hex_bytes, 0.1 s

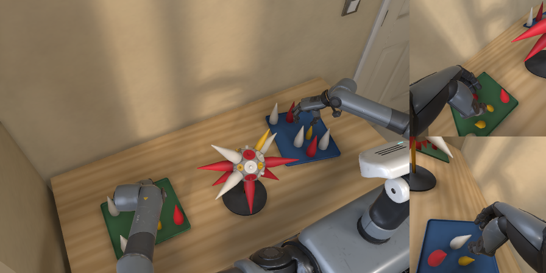R 378 1093 946, 1 100 0, -93 1 38, 44, tips 16 16 123, 26 77 125, 6 77 124, -13 40 67. L -198 1045 560, 20 98 -7, 20 -12 -97, 34, tips 17 -21 123, 26 -72 125, 6 -72 125, -13 -40 67. Base. Camera 1253, -2 78 62, 100 3 0

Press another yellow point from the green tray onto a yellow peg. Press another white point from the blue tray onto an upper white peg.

8038097FE8008008008A58008008008008008008008008008008008007BC7DE87F84274F907A48800800800800800800800800800800800800800800800
